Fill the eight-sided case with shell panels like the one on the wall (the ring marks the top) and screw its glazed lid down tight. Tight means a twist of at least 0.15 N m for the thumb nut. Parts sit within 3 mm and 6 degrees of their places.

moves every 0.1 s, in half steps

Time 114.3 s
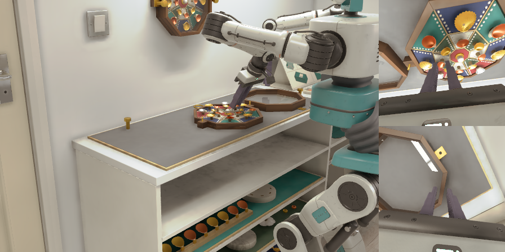C519 R588627754500600500494500600028e659547733 L544631678464587534431500428021e521545603

L499510502500500500510
L500506500500500500506
hold
hold
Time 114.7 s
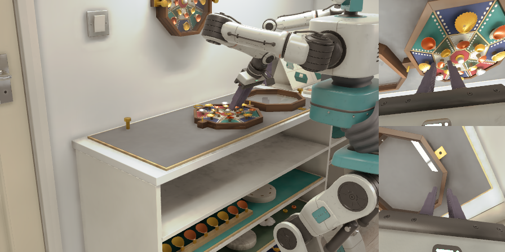C519 R588627754500600500494500600028e659547733 L544633678463586534431500428028e521546604

L502496501
L500486500
L500476500
L502474501500496500500e506480502
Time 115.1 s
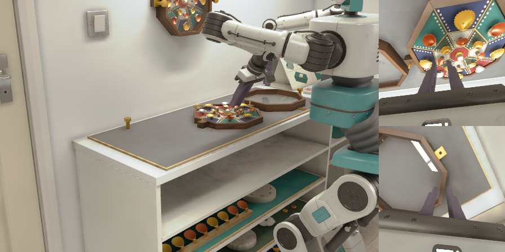C519 R588627754500600500494500600028e659547733 L544629678464587534431500428027e521544603

L504480501498486499500e512484517
L513490502498466496500e523496543
L521498506496446495500e533500563
L530500507496428492500
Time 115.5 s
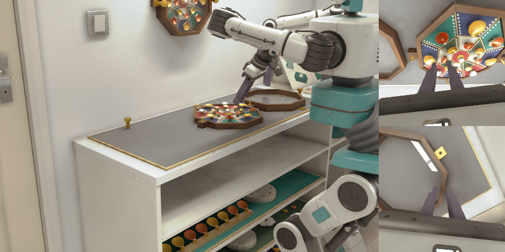C519 R588627754500600500494500600028e659547733 L547627679458588520457500410027e526542611

L537500508496414489500
L540502507497408488500
L541502506501408488500
L540500507504408488500e537518541
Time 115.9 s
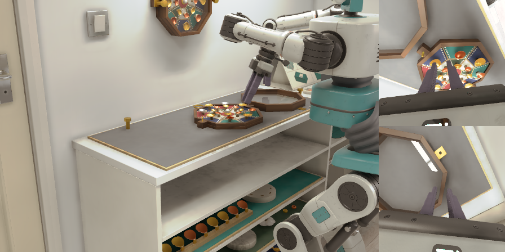C519 R588627754500600500494500600028e659547733 L556627681463592490526500403027e537548627

L538500509506406489500e531516531
L541500509507406490500e523518523
L541500509509408492500e515520516
L540500510510408493500e505516506
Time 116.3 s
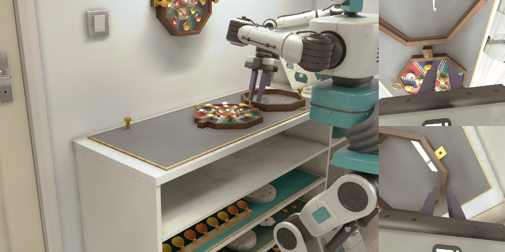C519 R588627754500600500494500600028e659547733 L565627683484596476583500444027e543552633

L540502510512408494500e495508496
L540502510512408497500
L539500512513406500500
L540500513514406501500
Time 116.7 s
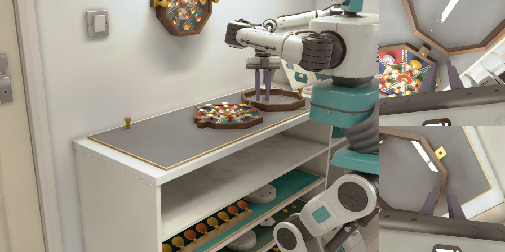C519 R588627754500600500494500600028e659547733 L574627685502598480599501513027e541554632

L540500513513406502500e484496485
L539500512512406504500e488488489
L539500512511406506500e495482494
L537500511508406509500
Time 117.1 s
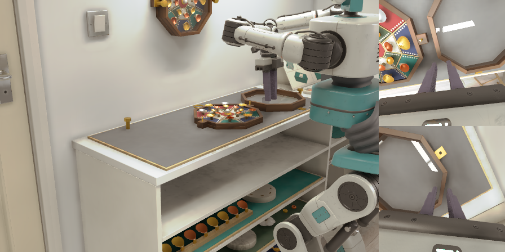C519 R588627754500600500494500600028e659547733 L583627688507599493566500575027e539551629

L537500511507408510500
L537500511506412509500
L533500510504418508500e525476517
L525500507502436507500
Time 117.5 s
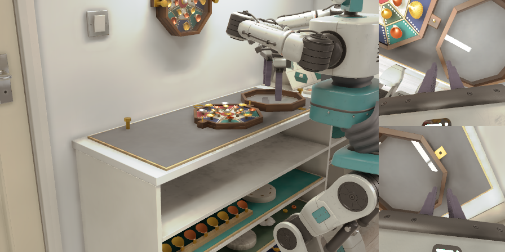C519 R588627754500600500494500600028e659547733 L590627690502600500509500600027e543547632

L518500503501458506500
L509500502500478503500
L502500501500492500500
hold
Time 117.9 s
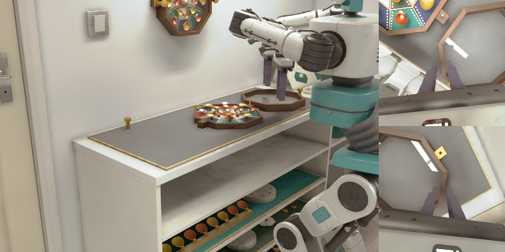C519 R588627754500600500494500600028e659547733 L592627691500600500494500600027e545545634

hold
hold
R502514501500502500500 L497514500500502500500
R503526502500504500500 L496526502500504500500
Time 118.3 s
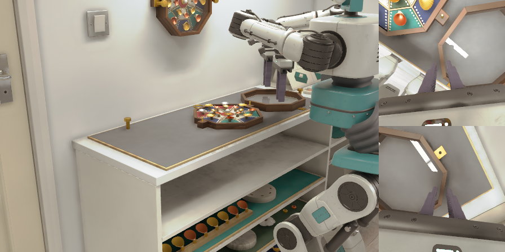C519 R588629754500600500495500600028e659548733 L592629691500600500495500600027e545546634

R503530502 L496530502
R502526501 L497526500
R500520500 L500518500
R500512500500500500473 L500512500500500500473
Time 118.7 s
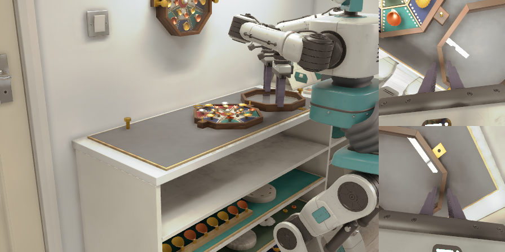C519 R589634754500600500495500600028e659551733 L591634691500600500496500600027e545549634

L499506502
hold
L500500500
hold
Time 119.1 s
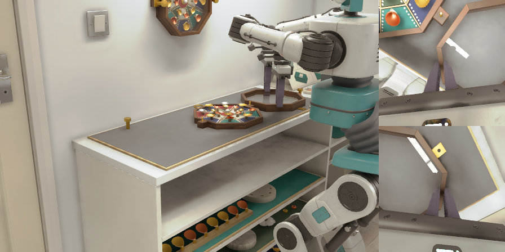C519 R589635754500600500495500600012e659551733 L591635691500600500496500600012e545550634

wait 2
R500492500 L500492500
R500482500 L500482500
R500466500 L500468500
R498458499 L500458500
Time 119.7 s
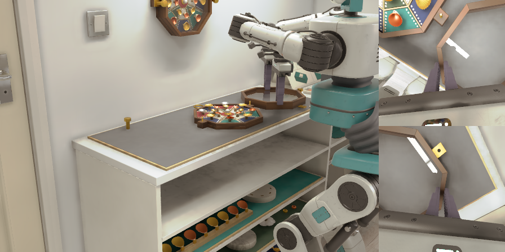C519 R589631754500600500496500600012e660550733 L591631691500600500496500600012e545548634

R498454499e501474496 L500452500
R500456500 L498454499
R501464496501504498500 L491464496500504500500
R500476490501510498500 L480476490500510500500e485482484
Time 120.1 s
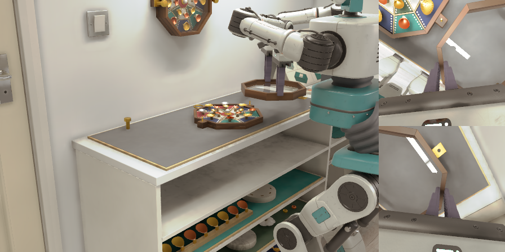C519 R589622754500600500497500600012e660545732 L590622690500600500497500600012e544544632

R498488476500518500500 L459488479500518500500e471488473
R497496465500526500500 L440496470502526501500e456496459
R497498455500532500500 L425500463500532500500e447502447
R496498446500536500500 L418498463500536500500
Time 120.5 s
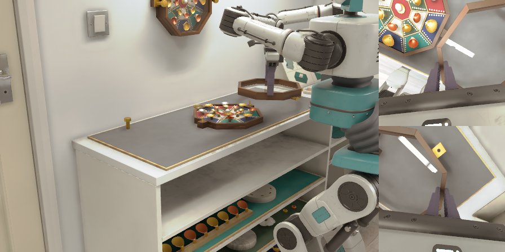C519 R588621747501600500516500599012e661543732 L578621684500600500516500599012e535543623

R495498441499538502500 L414498465500538500500
R494498438499538502500 L414498467500538500500
R493498437499536502500 L416500472500538500500
R491500433499536502500 L418500473500538500500
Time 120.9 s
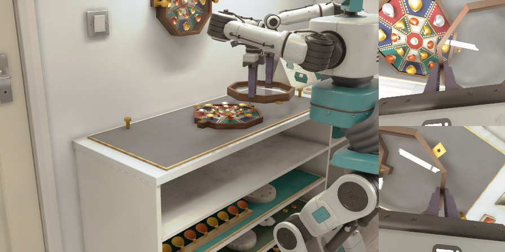C519 R587621733500600500545500589012e661540732 L559621677500600500545500589012e525545610

R489498429497536500500e484482491 L418498476499538502500e475502453
R489498429497536500500 L420498480499538502500e480502457
R487498425500538500500 L423498482500538500500e484506465
R485498424500538500500 L424500485500538500500e485508466
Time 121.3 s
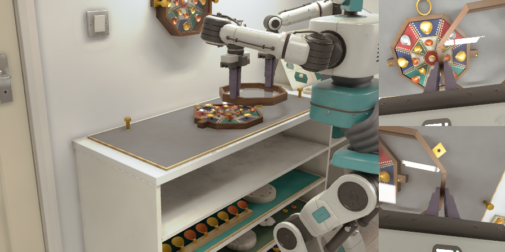C519 R585621717500600500569500572012e657536729 L541621672500600500569500572012e520546600

R480500420497536500500 L427500487500538500500e489508472
R479498419497536500500 L428498488500538500500e491508476
R477498417499536502500 L433498489502538501500e493504482
R474498415500536500500 L436498492500538503500
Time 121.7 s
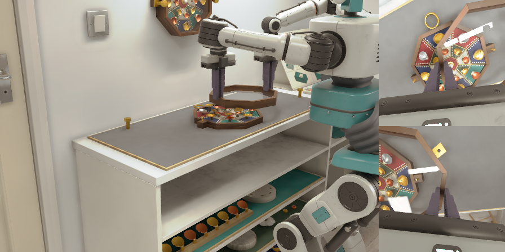C519 R580621699500600500587500549012e648533725 L525621669501600500587499548012e518548594

R471498413498536499500 L438498493500538503500
R468498413497536500500 L441500495500538500500
R465500413499536502500 L444500498500538500500
R464500418499534502500e440486450 L451498498502536501500
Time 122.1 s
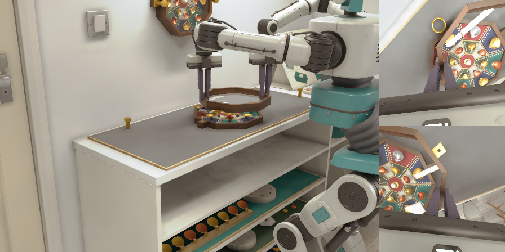C519 R573621680500600500598500521012e635530716 L511621667500600500598500520012e517550592

R469498431499528502500e449488454 L461498498502530501500
R476498446499520502500 L473500499500522500500
R486504469497512500500 L484504501499514502500
R492506487499504502500 L494504501
